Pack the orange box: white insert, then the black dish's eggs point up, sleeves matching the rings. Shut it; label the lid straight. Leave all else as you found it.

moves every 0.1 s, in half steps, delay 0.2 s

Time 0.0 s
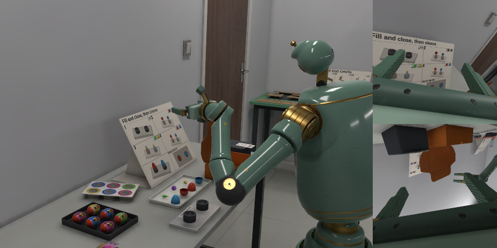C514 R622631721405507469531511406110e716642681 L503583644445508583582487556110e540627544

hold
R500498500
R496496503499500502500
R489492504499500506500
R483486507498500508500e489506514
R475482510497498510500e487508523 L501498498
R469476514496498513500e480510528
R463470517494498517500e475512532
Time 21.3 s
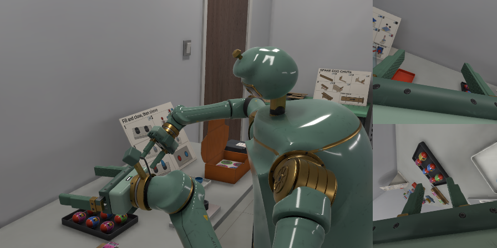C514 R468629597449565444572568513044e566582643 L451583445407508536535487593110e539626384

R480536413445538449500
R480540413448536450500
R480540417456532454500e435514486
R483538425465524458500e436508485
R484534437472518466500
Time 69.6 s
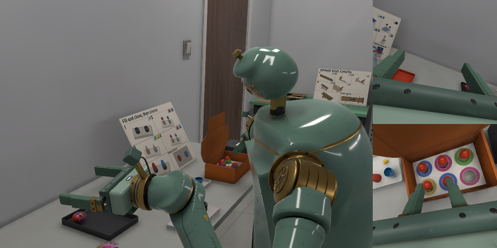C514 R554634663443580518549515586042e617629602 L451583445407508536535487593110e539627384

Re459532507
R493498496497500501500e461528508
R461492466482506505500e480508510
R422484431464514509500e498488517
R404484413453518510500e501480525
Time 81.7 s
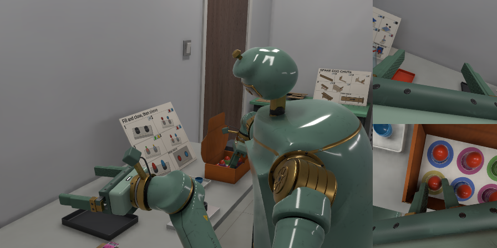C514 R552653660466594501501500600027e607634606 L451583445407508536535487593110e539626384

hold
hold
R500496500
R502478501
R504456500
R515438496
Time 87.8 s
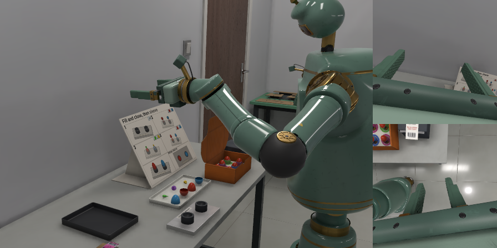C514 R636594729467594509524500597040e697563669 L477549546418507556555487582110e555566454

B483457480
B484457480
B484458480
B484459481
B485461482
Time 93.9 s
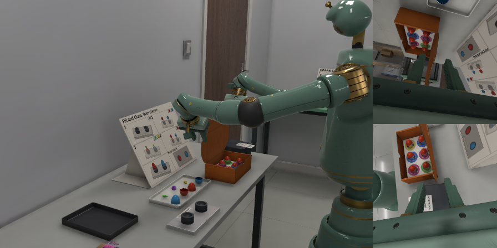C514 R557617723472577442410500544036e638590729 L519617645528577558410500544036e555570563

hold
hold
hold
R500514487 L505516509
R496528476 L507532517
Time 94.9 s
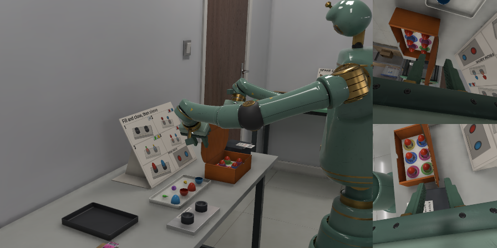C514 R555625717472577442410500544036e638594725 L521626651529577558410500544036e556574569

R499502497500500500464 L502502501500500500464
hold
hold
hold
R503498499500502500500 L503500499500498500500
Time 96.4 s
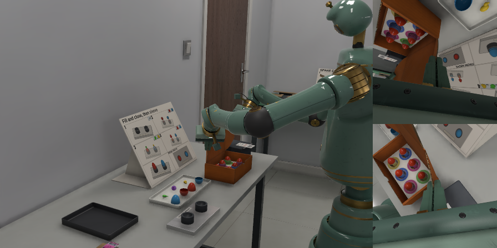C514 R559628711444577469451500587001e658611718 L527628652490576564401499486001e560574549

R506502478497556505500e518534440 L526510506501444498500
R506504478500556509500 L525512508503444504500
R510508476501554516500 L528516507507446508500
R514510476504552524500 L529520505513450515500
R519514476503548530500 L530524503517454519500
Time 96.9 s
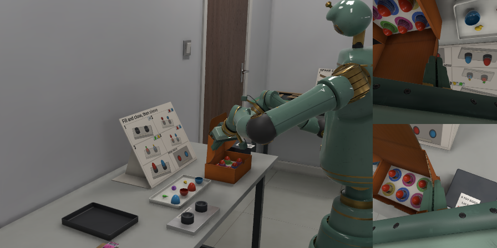C514 R561629705432574504503497600001e664620701 L534628653455573552423497437001e563584553

R518516477503542535500 L528526502521456521500
R516518481505536536500 L527528500524462523500
R515520483504528538500e551506454 L524530496524470525500e553558519
R518522486508516537500e552502481 L520532492520482528500e540538509
R517522493510504534500 L516532490517492528500e530526497
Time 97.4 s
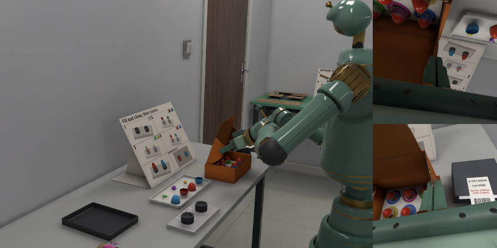C514 R565633698422548539544499590001e679625682 L541633655422548540454499411001e577604561

R513522495512500530500 L512532488514498527500
R512522495511500528500 L510532489512498526500
R510522494508500524500 L507530490509498522500
R508518497506498519500 L506524492508498515500
R505512498502498510500 L503518495504496506500
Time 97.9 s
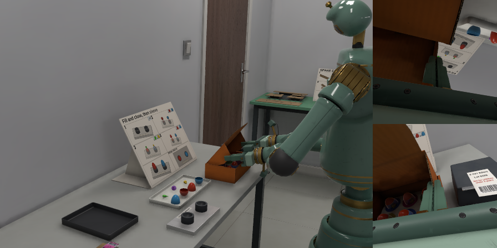C514 R568639696413517546547501588001e688625680 L545639653411516543457502410001e584610561

L502510496500496500525
L500508496
hold
hold
L505498498
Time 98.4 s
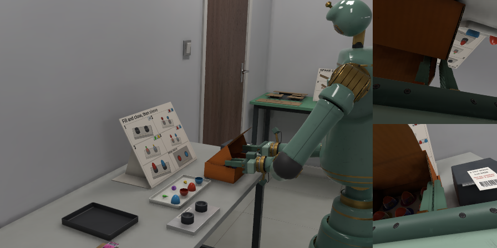C514 R569641696412510546546502589001e688625681 L546642652410510542458502409026e586611562

L528496487
L550492471499502497500e512502470
L544484441495510487500e491476427
L519474420491522473500e466438388
L478462418485534466500e437386374
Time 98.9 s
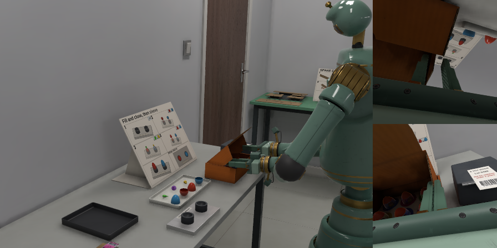C514 R569641696412511546546502589001e688625681 L553640648411513543456503410026e586610553

L443450434480544468540e427346384
L436428462475552470540
L449412491473558473540
L467410513477554480516e467374466
L479420525483548485500
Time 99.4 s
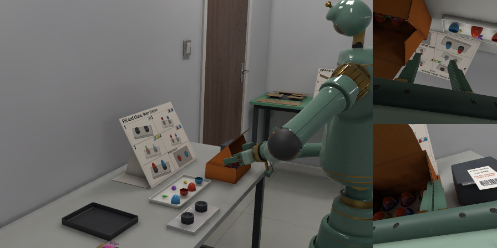C514 R569641696412511546546502589001e688625681 L543627632440546566428503431077e571573527

L486430529486544489500
L491438533486540491500
L500452538487536494500
L502460541489532495500
L501464538488530497500e474416563
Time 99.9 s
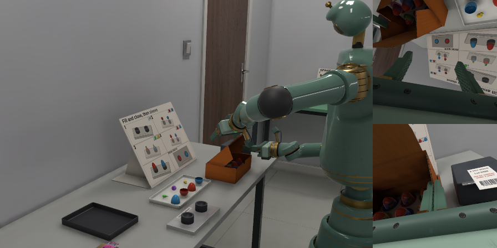C514 R569641696412511546546502589001e688625681 L539609639476562574406505466082e562547532

L501466543487532498500e477452560
L519474571482544496500e470500576
L541484602475560492500
L557496617473564491500
L563510617472558493500
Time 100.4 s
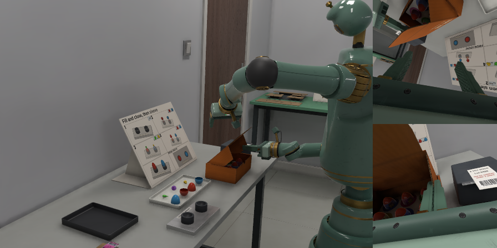C514 R569641696412511546546502589001e688625680 L542601654505573568400506500082e554539553

L560524609473546496500e501512672
L554532600475536497500e518522664
L535542566483522498500e521540608
L516546530491510500500e515540552
L504530506
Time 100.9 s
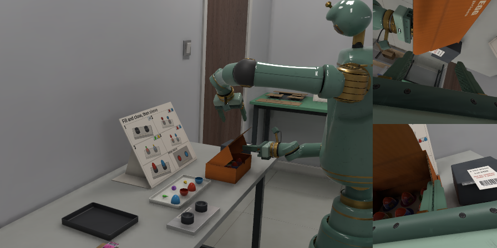C514 R569641696412511546546502589001e688625680 L558606683535586538411518543082e555546594

L500510500499498502500
L500500500499498502500
hold
L501502498
L502506501501496503500
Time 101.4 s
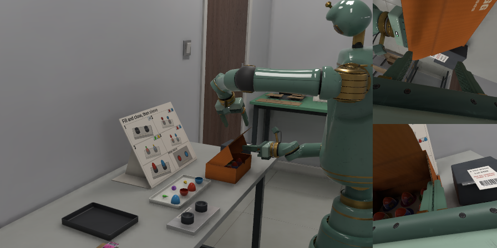C514 R569641696412511546546502589001e688625680 L559611685535587535412518544082e556548597

L505512503501494503500
L507520499501496503500
L509528495
L512530493
L515532492
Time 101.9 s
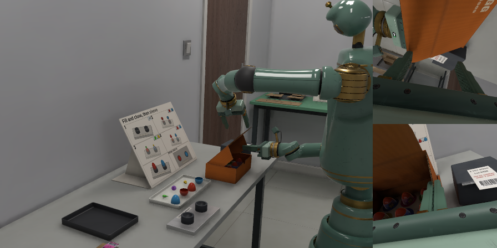C514 R569641696412511546546502589001e688625681 L560615685533587536411517541082e556550596

L514536494
L508540497
L500540500
L495536502
L489532504
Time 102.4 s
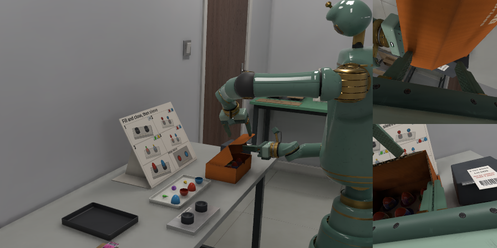C514 R569641696412511546546502589001e688625681 L563625684533587536411517541083e556556596

L486528506
L485522508
L486516506502500501493
L489512504e505504509
L494508504499500502490
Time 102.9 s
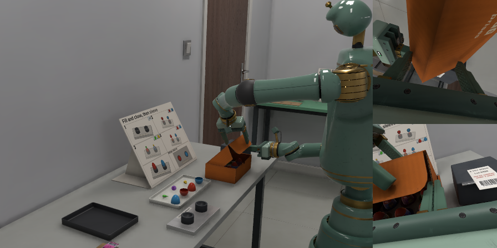C514 R569641696412511546547502588001e688625680 L559632685534587536411517542083e558562599

hold
R501496498498500504517 L500502500
hold
R501498498
hold
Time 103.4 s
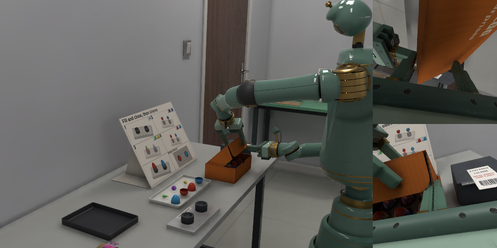C514 R569641696412511547547502588018e688625680 L558633686533587536411517542069e559561600

R503498499
R510498494
R521496488
R536494482 L502502501
R544492479 L502504501501498503500
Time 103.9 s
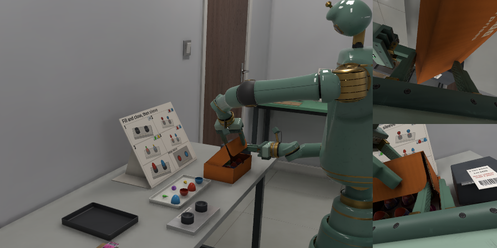C514 R570641695412510546547503588017e690625680 L558633686533587536411517542069e559561600

R547492476503498499500 L504510500505498509500
R547492476507498495500 L506516496509498518500
R544496488520500487500 L511516496509500522500
R540498500535498479500 L512518495511500523500
R532500516545496471500e526494524 L511518496509500522500
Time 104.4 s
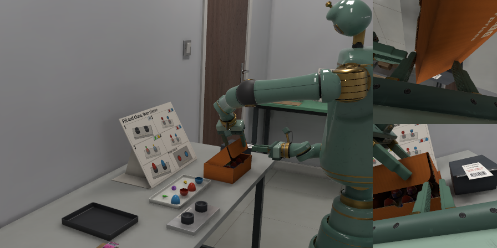C514 R582639689412512546546497589018e702623678 L559635685525588540409506542068e557559597

R524500527549496468508e519494534 L509516495508500520500
R520500532550494466500e514494536 L508512497505500512500
R518500531551492465500e511494537 L508510497504500506500
R516500530551492463500e509494540 L505510498
R515500529551492465500e506492543 L505508498499500502512
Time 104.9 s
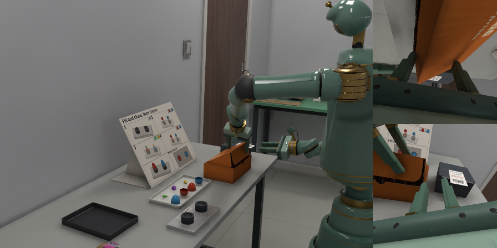C514 R590640695413518547532448579026e708621686 L561639685509588547410487541069e556556595

R516500530551490465500e505490545 L509508495501500503500
R516502530550490466500e506490547 L512506495502502501511
R517502533551490465500e504486551 L514504494498500495500
R515500534548488465500 L512502495495500491500
R508502535542488469500 L511504496
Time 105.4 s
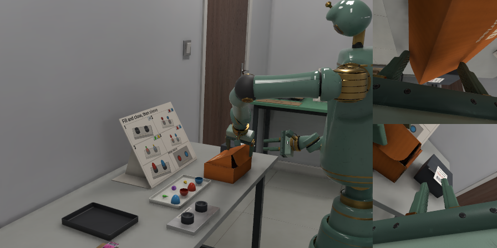C514 R595640703416524548501411546026e709618699 L563641684508587548410485542093e556556595

R498508532535492475500 L507508499497500496500
R481508526522494482500 L505510498
R472510522512498490500 L504512497e502504505
R480506513 L503514499e502504505
R494502504500500500500 L503514499
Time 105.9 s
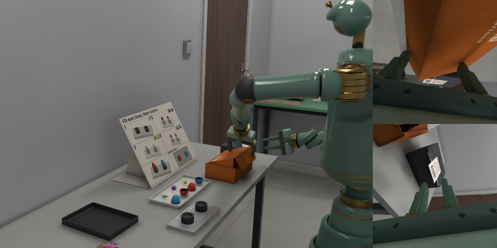C514 R594641712418529549475404516026e705616708 L565643683511588547410489542092e556557595

L503514499
L501514498
L500514500
L500512500
hold
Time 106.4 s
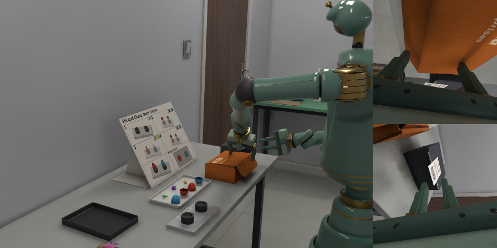C514 R592642713418529550475404515026e705616708 L565646683511588547410489542092e557560596

hold
hold
hold
hold
R497500501
hold
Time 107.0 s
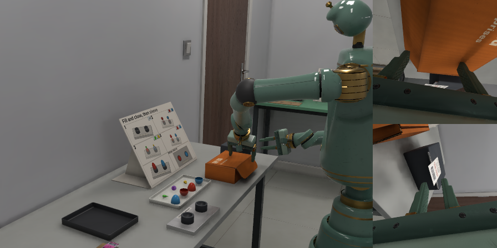C514 R592642713418529550475404515026e705616708 L565647683510588547410488542092e557560596

hold
hold
R504500493493500505510 L500478500499500497490
R507498486483502512500 L498450499498500495500
R513498477475504519500 L496420503495502488500
R518498471468504524500 L494408504491504482500
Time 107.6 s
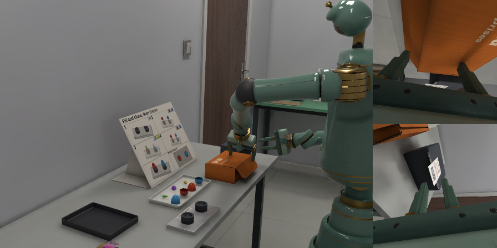C514 R592642712418529549478404519036e706617707 L565644683511588547410489542082e556557595

R521498466461504530500e529498472 L488408505487506476500
R520500463457506534500e527498467 L487416505486506473500
R518504462454506535500 L490430506488506474500
R515508460454506535500 L494446504492506480500
R512512461455506534500 L498472504495504488500
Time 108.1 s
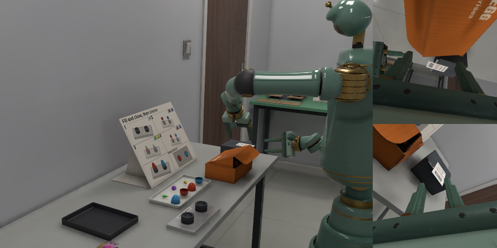C514 R597642704413522545505414551036e713617698 L563621684529588537411510545082e555550595

R508516461455506534500 L499490502
R503524462454506535500
R497530461454504535500
R492534463454504535500
R489538463455506534500
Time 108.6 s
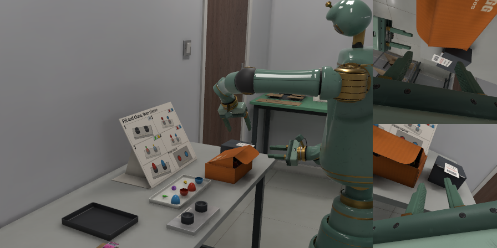C514 R599647693411511544533450580036e713619688 L562616684537587533413519547082e556550597

R490536466458506531500
R492532471463504526500
R494524479473502518500
R496516485483502512500
R499508493490500506500
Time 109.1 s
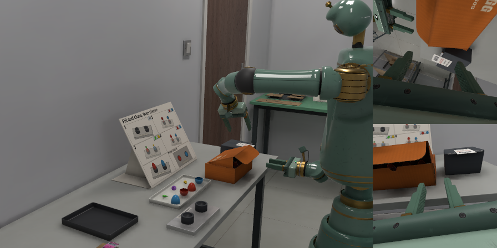C514 R596656684411501546546493589036e704622681 L562616684536587533413518546082e556550597

R499502497
hold
hold
R488484505
R476466513
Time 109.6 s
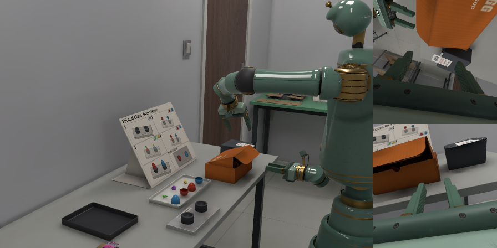C514 R596658683411500546546500589036e703622681 L562616684536587533413518547082e556550597

R468458516
R466456515
R467456517
R467456517498500499500
R467458517499500497500
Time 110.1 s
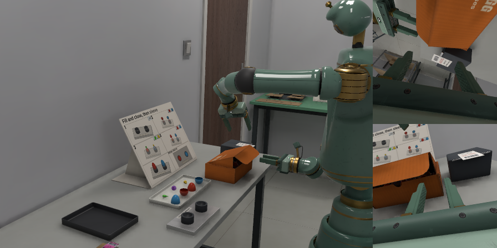C514 R587647687411500546546500589036e701623682 L562616684536587533413518547082e556550597

R467458517499500497500
R467458517498500495500
R468458516498500495500
R468454516498500495500e479506498
R471456515496500494500e476504499
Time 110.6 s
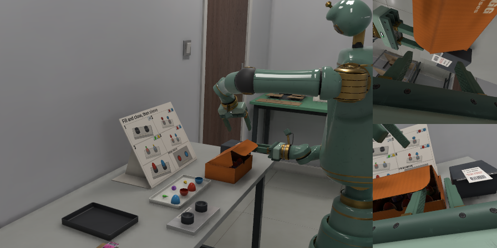C514 R578636692412504546546500589036e696624681 L562616684536587533413518547082e556550597

R474458516496500494500e477504498
R479464512496500494500e479502498
R488478505
R496496503
R499518502500502500500
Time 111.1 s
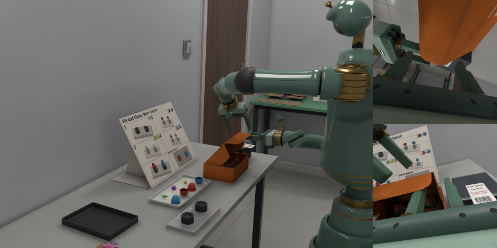C514 R571627695412511546546500589036e691625681 L562616684536587533413518547082e556550597

R497538501
R495548502499502502500
R495548502
R496540500
R498528499498500499500
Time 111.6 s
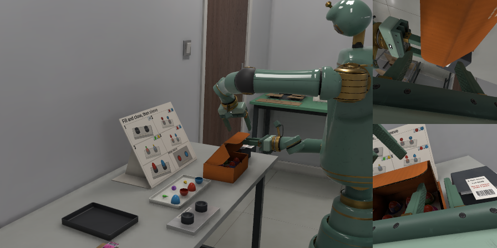C514 R570636696412510547548501588036e690625680 L562616684536587533413518546082e556550597

R500514500
hold
R500500500
R501498498500500500464
hold
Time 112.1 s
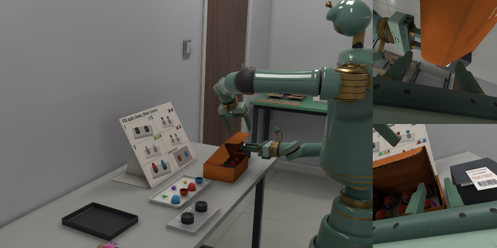C514 R570640696413511547548502588036e689625680 L562616684536587533413518547082e556550597

hold
R500500500
hold
hold
R500500500500500500521
hold
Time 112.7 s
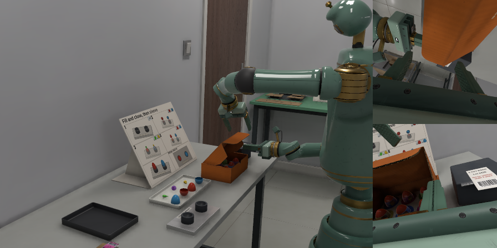C514 R570640696413510547548502588001e689625680 L562616684536587533413518547082e556550597

hold
hold
R495496502499500497500 L495502502501498498500
R485494508498498495500 L487508505498498495500
R477494511496498494500 L479512507496498494500
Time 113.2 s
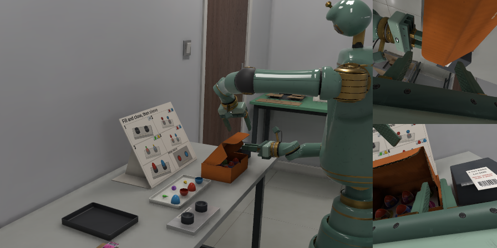C514 R569640696413511547548502588021e688625680 L562616685537587534413519546082e556550597

R477496511496498494500 L477512511496498494500
R483496507498498495500 L483510507498498495500e509524518
hold
R500498500500500500478
hold
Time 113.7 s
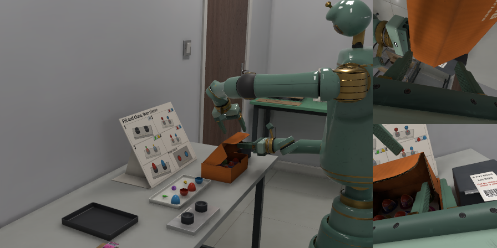C514 R564639698412516545546501589021e684625681 L557619686541586532414525544082e558556602

hold
hold
L500506500
L503518499e503522499
L503526499e504530500
